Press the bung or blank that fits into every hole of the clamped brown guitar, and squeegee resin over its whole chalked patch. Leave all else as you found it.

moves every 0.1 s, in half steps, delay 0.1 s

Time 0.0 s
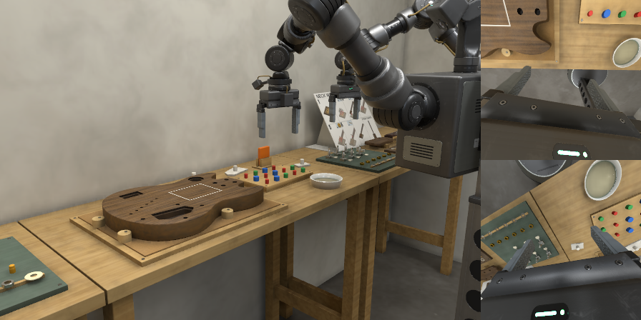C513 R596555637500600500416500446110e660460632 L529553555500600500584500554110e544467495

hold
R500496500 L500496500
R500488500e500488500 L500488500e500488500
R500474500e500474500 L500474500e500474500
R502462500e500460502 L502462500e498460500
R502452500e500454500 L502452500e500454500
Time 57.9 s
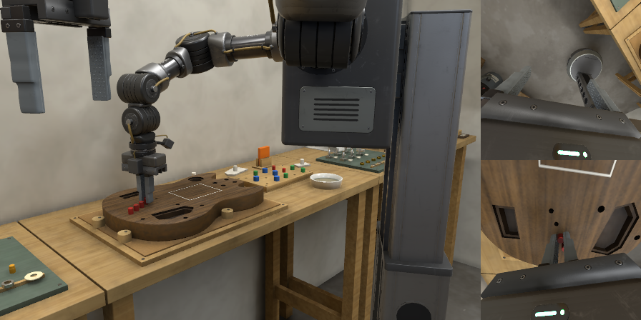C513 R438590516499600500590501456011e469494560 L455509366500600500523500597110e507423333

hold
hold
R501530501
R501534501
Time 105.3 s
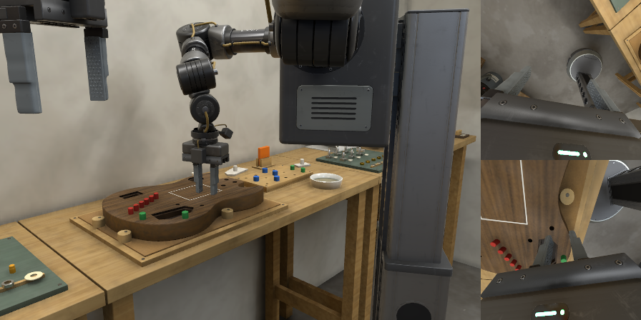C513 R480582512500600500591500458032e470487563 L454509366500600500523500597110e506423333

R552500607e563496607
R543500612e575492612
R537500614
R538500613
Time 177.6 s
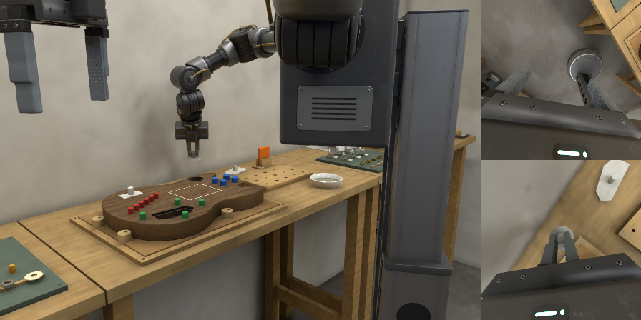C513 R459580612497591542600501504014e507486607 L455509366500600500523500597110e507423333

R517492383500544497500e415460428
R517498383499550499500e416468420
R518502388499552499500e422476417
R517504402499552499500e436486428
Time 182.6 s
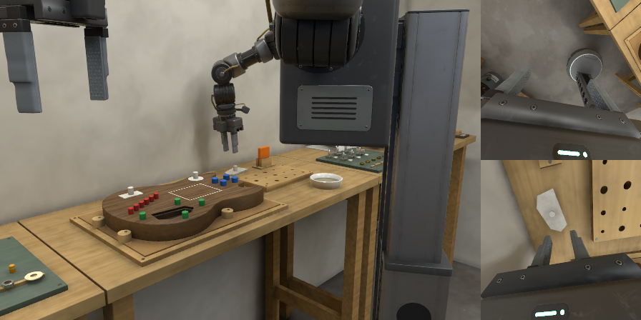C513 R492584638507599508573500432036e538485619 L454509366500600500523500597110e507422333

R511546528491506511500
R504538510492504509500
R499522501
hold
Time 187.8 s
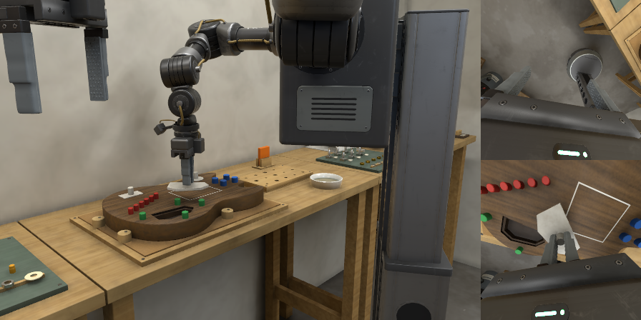C513 R464580520500600500517500599014e477484576 L454509366500600500523500597110e507422334

R476502401499432501500
R481504421499434501500
R489510448500444500500
R492514470500456500500
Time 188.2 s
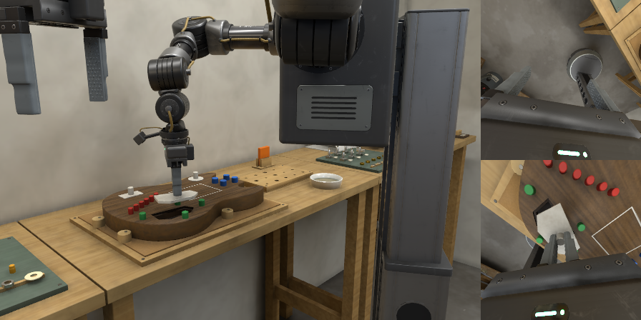C513 R460580502500600500472500596014e468483557 L454509366500600500523500597110e506422333

R496512490500476500500
hold
hold
hold
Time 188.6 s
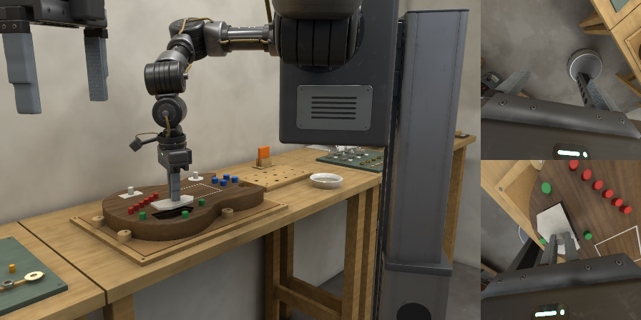C513 R459582500500600500458500591014e466485553 L454509366500600500523500597110e506422333

hold
R497510503
R497520505500498500500
R497528505
R500524503
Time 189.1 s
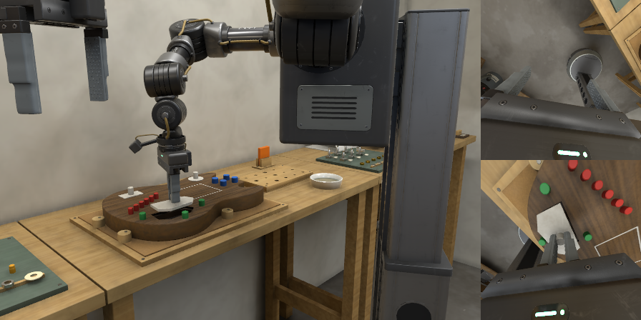C513 R459584500500600500458500591014e466486553 L454509366500600500523500597110e506422333

R501520501
R500516500
R500516500
R500516500
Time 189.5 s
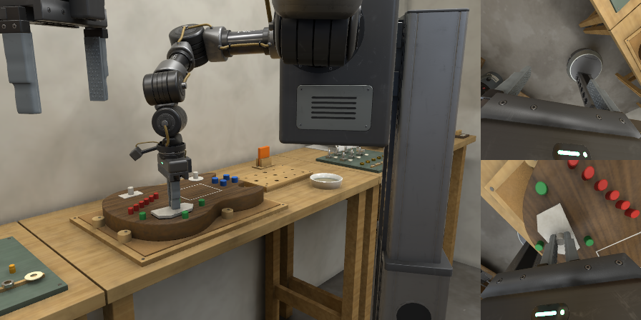C513 R459589501500600500457500591014e466489553 L454509366500600500523500597110e506422333

R500514500
R500512500
hold
hold
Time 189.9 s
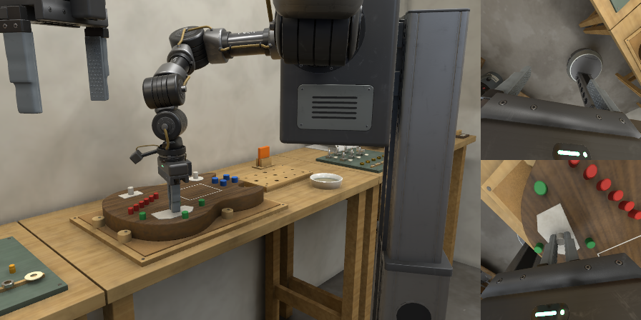C513 R459590501500600500457500590014e466491553 L455509366500600500523500597110e506422333

hold
R500506500
R500502500500502500516
R500500500
hold
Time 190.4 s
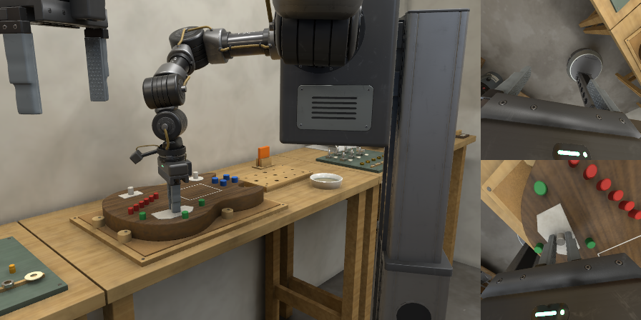C513 R459590501500600500458500591026e466491553 L454509366500600500523500597110e506422333

hold
R501494499
R501478501
R502460506500498500500
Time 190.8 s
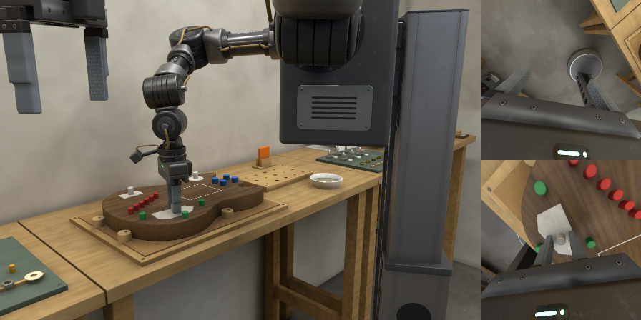C513 R459590500500600500458500591030e466491553 L454509366500600500523500597110e506422333

R514458533
R524468564500502500506
R535482594500512500500e537478596
R541490610500526500500e547482605
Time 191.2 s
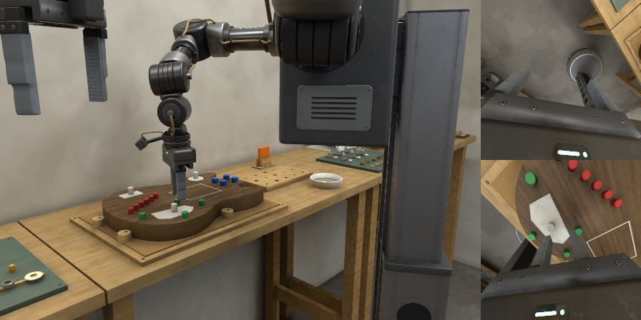C513 R462582508500600500459500591036e468485559 L454509365500600500523500597110e506422333

R547496616499540499500
R547498616499552499500
R545500615500556500500
R545500615501558499500
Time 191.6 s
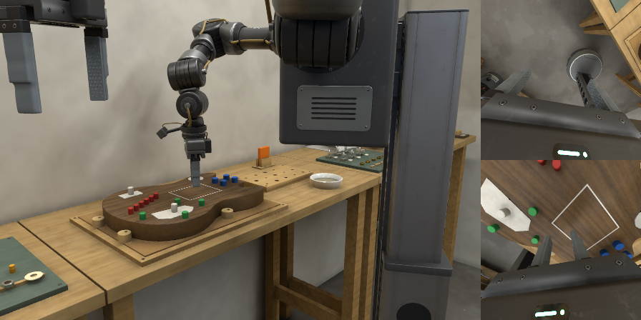C513 R470582531500600499486501599036e480483581 L454509366500600500523500597110e507422333

R545500615501558499500e591496593
R545500618500558500500e603492593
R544500616500558500500
R547500616500558500500
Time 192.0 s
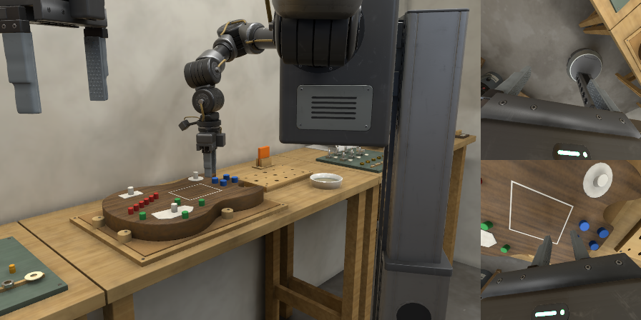C513 R479581554500600499525501597036e498483600 L454509366500600500523500597110e506422333

R545500615501558499500
R544500613501558499500
R543500615501558499500
R545500615501558501500
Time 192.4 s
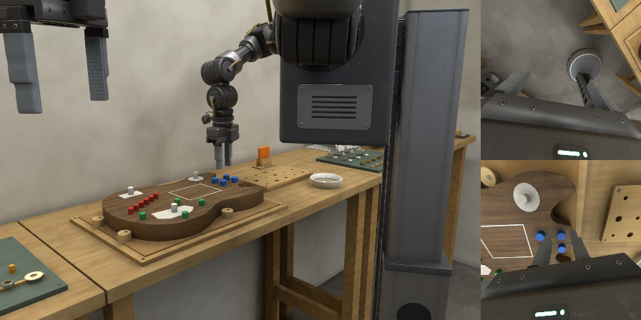C513 R488582576500600500561500579036e521483614 L454509366500600500523500597110e506422333

R545500615501556501500
R547500616500558500500
R544500616500558500500
R542500615501558499500
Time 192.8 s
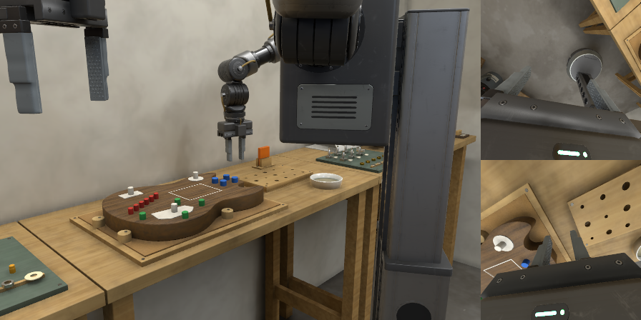C513 R497582599500600499587501550036e545485621 L454509366500600500523500597110e506422333

R544500616501558499500
R544500616501558499500
R545500615501558501500
R544500613501558501500
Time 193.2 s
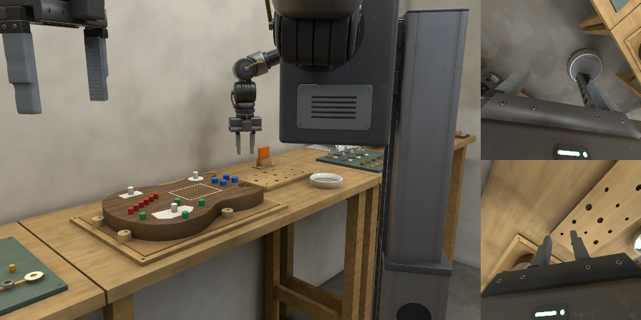C513 R506582622500600499599500512036e559487621 L454509366500600500523500597110e506422333

R545500615501558499500
R544500616501558499500
R543500615501558499500
R541500613503558500500
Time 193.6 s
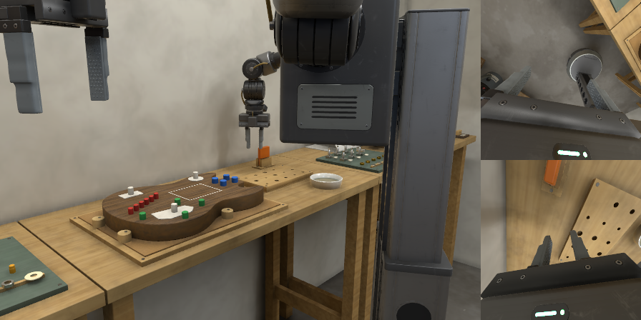C513 R515582644500600499596500473036e565488621 L454509366500600500523500597110e506422333

R539500602503558500500
R532500584503554500500e466496501 Le501500501
R522500564500548500500e463500501
R514498546501536499500
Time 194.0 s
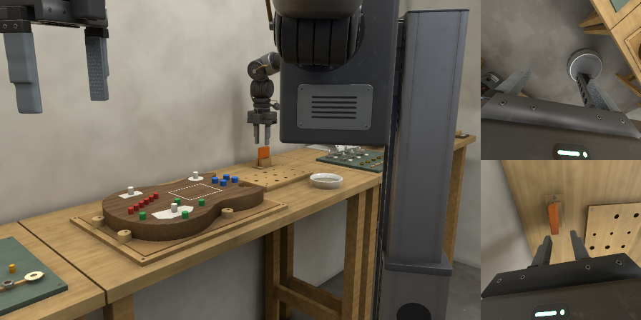C513 R522582663500600500579500438036e561488621 L455509366500600500523500597110e506422333

R509500522501520499500
R502500509501508499500
hold
hold
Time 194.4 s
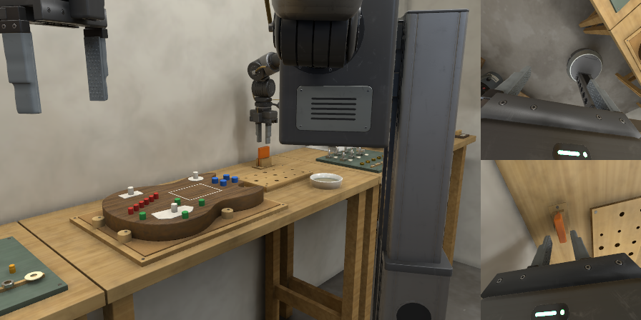C513 R523582668500600500570500429036e557489621 L454509366500600500523500597110e507422334

hold
hold
R503510500
R507522502
R507538502
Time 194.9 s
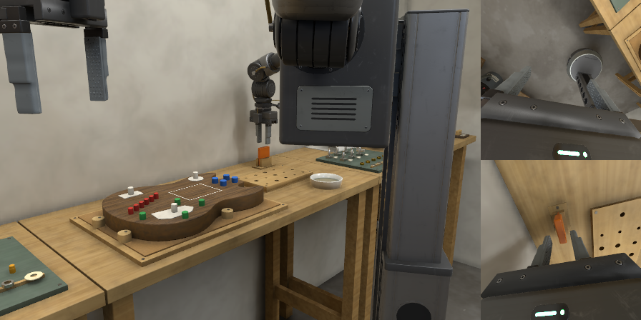C513 R524583668500600500570500429036e557489621 L454509366500600500523500597110e507422334

R501544501
R499544501
R497536500499500501500
R500528500
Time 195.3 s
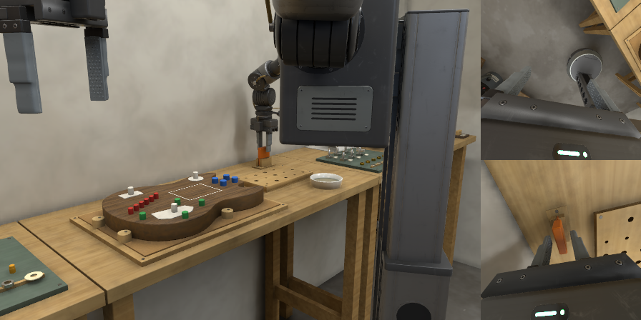C513 R524591668500600500570500429036e554492621 L454509366500600500523500597110e507422334

R501518499
hold
hold
hold
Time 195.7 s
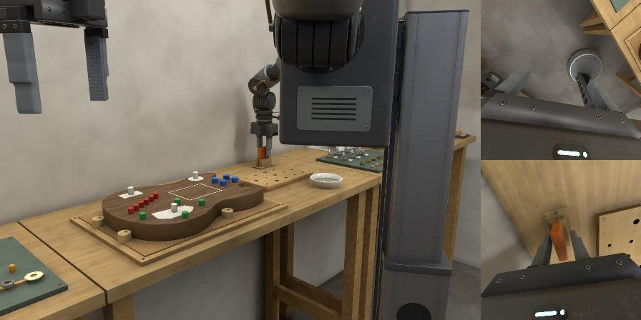C513 R524594668500600500570500429036e552494621 L454509366500600500523500597110e507422334

R499500501500500500471
hold
R500500500
hold
hold
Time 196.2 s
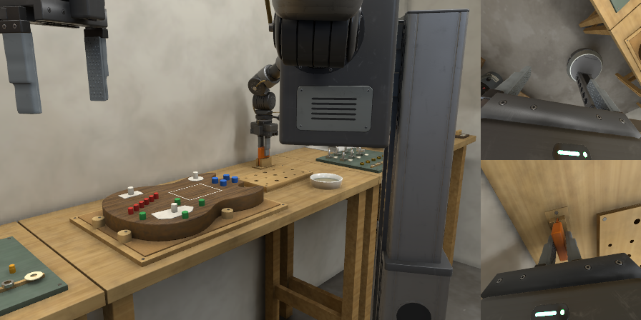C513 R524594668500600500570500429015e552494621 L454509366500600500523500597110e507422334

hold
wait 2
R500482500
R500464497
R505442493
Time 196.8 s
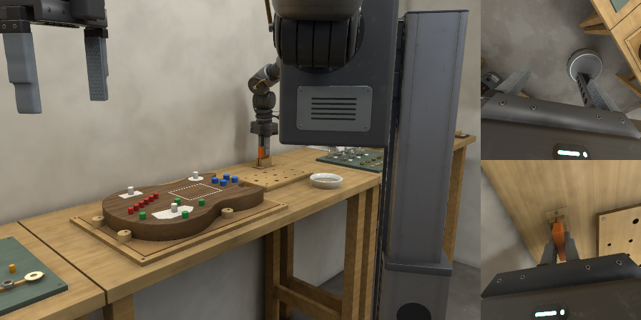C513 R524593668500600500570500429015e553494621 L454509366500600500523500597110e507422334

R514434482500498500500
R537444454500486500500
R557464426500472500500
R571482405500454500500
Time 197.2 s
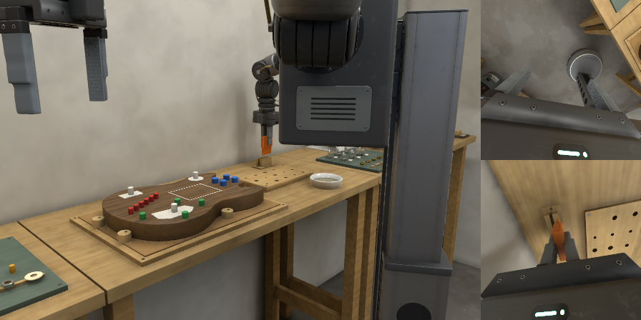C513 R528582662500600500574500433015e563489621 L454509366500600500523500597110e507422334

R573492401500442500500
R574500400499436501500e617500466
R576500401497434500500e601478464 Le500498500
R574500403499434499500e590460463
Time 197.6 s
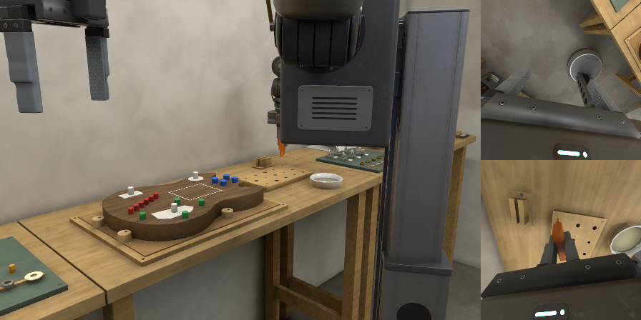C513 R542580643499600501594501465015e589491616 L455509366500600500523500597110e507422334

R573500401499434499500e582466460
R574500400499434501500
R573500401499436501500
R574502403500436500500
